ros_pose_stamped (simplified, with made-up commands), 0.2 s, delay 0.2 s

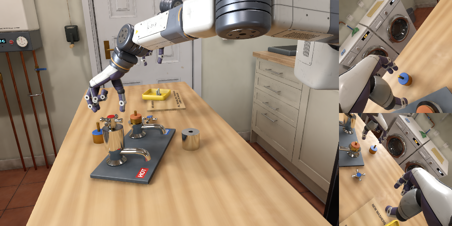R 650 -84 202, 0 0 -100, 77 64 0, 30, tips 15 15 124, 15 77 125, 6 44 74, -10 40 66, -22 39 60. L 727 197 111, -1 1 -100, -100 4 1, 69, tips 14 -5 124, 24 -89 125, 6 -89 125, -10 -40 65, -21 -39 58. Base. Camera 412 912 368, 17 -92 -35, -99 -16 -4
right_pose: {position: {x: 0.6498, y: -0.0837, z: 0.2020}, orientation: {x: -0.425, y: -0.905, z: -0.001, w: 0.002}}
right_gripper: {position: 0.0301}
right_thumb: {thumb_x: 0.0147, thumb_y: 0.0154, thumb_z: 0.1240}
right_index: {index_x: 0.0152, index_y: 0.0774, index_z: 0.1250}
right_middle: {middle_x: 0.0063, middle_y: 0.0436, middle_z: 0.0741}
right_ring: {ring_x: -0.0098, ring_y: 0.0400, ring_z: 0.0658}
right_little: {little_x: -0.0216, little_y: 0.0387, little_z: 0.0597}
left_pose: {position: {x: 0.7270, y: 0.1972, z: 0.1112}, orientation: {x: -0.691, y: 0.723, z: 0.006, w: 0.001}}
left_gripper: {position: 0.0693}
left_thumb: {thumb_x: 0.0145, thumb_y: -0.0046, thumb_z: 0.1242}
left_index: {index_x: 0.0239, index_y: -0.0887, index_z: 0.1252}
left_middle: {middle_x: 0.0060, middle_y: -0.0890, middle_z: 0.1252}
left_ring: {ring_x: -0.0099, ring_y: -0.0402, ring_z: 0.0650}
left_little: {little_x: -0.0212, little_y: -0.0389, little_z: 0.0581}
base: {forward: 0.0000, left: 0.0000, turn_left: 0.000}

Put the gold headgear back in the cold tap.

right_pose: {position: {x: 0.6498, y: -0.0837, z: 0.2022}, orientation: {x: -0.421, y: -0.907, z: -0.001, w: 0.001}}
right_gripper: {position: 0.0302}
right_thumb: {thumb_x: 0.0148, thumb_y: 0.0150, thumb_z: 0.1239}
right_middle: {middle_x: 0.0063, middle_y: 0.0437, middle_z: 0.0742}
right_ring: {ring_x: -0.0098, ring_y: 0.0399, ring_z: 0.0657}
right_little: {little_x: -0.0213, little_y: 0.0386, little_z: 0.0597}
left_pose: {position: {x: 0.7656, y: 0.2062, z: 0.0860}, orientation: {x: -0.699, y: 0.715, z: 0.002, w: 0.000}}
left_thumb: {thumb_x: 0.0146, thumb_y: -0.0040, thumb_z: 0.1243}
left_index: {index_x: 0.0239, index_y: -0.0889, index_z: 0.1252}
left_middle: {middle_x: 0.0060, middle_y: -0.0889, middle_z: 0.1258}
left_ring: {ring_x: -0.0099, ring_y: -0.0402, ring_z: 0.0653}
left_little: {little_x: -0.0210, little_y: -0.0389, little_z: 0.0588}
base: {forward: 0.0000, left: 0.0001, turn_left: 0.000}
